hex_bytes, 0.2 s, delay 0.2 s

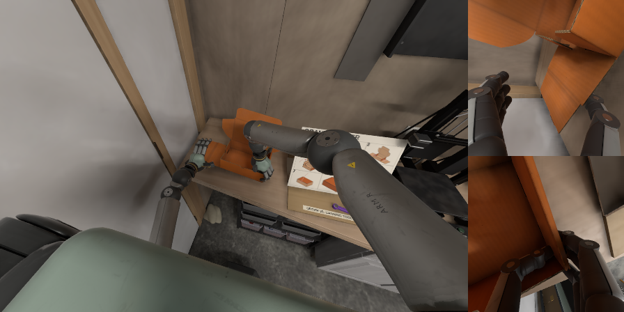R 145 677 442, 20 98 -2, 80 -18 -58, 1, tips 0 4 136, 23 16 147, 0 22 147, -23 8 143. L -142 626 554, 31 31 90, 5 94 -35, 120, tips 0 70 145, 23 -68 147, 0 -68 147, -23 -67 147. Base. Camera 719, 0 76 64, 100 0 0

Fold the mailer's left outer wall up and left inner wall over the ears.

800800800800800800FFB80080080080080080080080080080080080087C8087FE8097FD9C50E9800800800800800800800800800800800800800800800
